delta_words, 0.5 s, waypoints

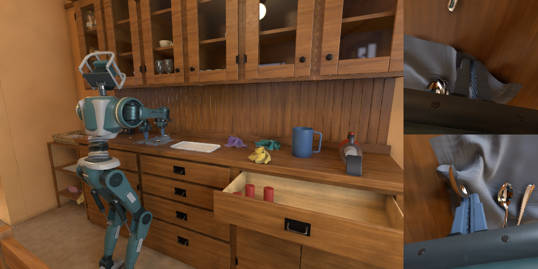R -342 368 1846, -1 100 0, -23 0 -97, 2. L -496 401 1876, 2 100 1, 49 -1 87, 6. Base. Camera 599, -1 20 98, 100 3 0

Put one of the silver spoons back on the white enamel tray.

R right 11 down 11 near 1 tipaway 0 close 2 L left 2 down 10 tipleft 1 open 2 B500499500
